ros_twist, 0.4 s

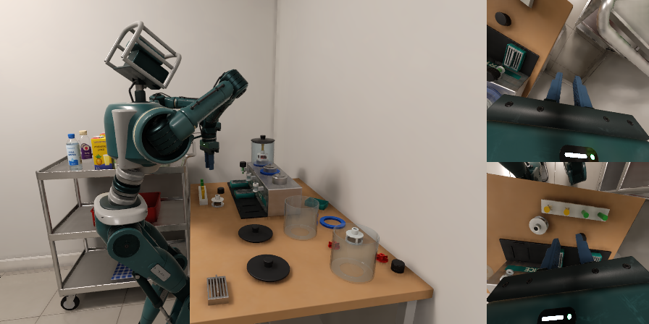R 322 56 157, -1 -1 -100, -1 100 -1, 31. L 458 314 212, -1 0 -100, 1 100 0, 22. Base. Camera -182 -1109 504, 49 83 -25, 86 -51 0

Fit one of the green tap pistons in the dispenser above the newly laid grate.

right_twist: {linear: {x: -0.044, y: 0.119, z: -0.115}, angular: {x: 0.00, y: 0.00, z: 0.00}}
right_gripper: {position: 0.031}
left_twist: {linear: {x: 0.000, y: 0.000, z: 0.000}, angular: {x: 0.00, y: 0.00, z: 0.00}}
left_gripper: {position: 0.022}
cmd_vel: {linear: {x: 0.000, y: 0.000}, angular: {z: 0.000}}
